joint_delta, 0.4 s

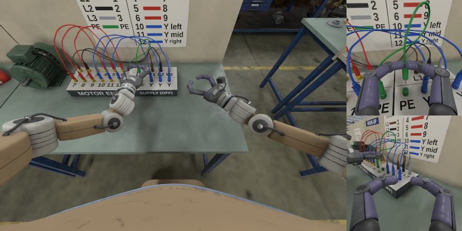R joints 38 36 -71 92 16 -2 139, 541 -86 151, 75 66 -4, 66 -75 -1, 23, tips 0 -20 130, 0 19 130. L joints 50 21 -92 72 51 -32 145, 636 163 148, 99 -11 -2, -11 -99 0, 1, tips 0 10 130, 0 -7 131. Torso joints 510. Base. Head 0 57. Camera 91 -1 565, 54 0 -84, 0 -100 0

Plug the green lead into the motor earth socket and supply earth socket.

R500500500499500501500499t500499500i500500500 L491485506468495509511499t500493496i500511493 B500500500
